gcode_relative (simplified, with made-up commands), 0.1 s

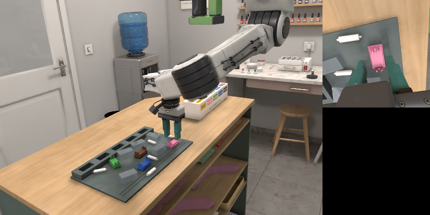R 581 209 56, 0 0 -100, -97 -25 0, 40. Base. Camera -157 830 531, 74 -58 -35, -63 -77 -6

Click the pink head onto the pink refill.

G91 G1 X0.0 Y0.0 Z-8.6
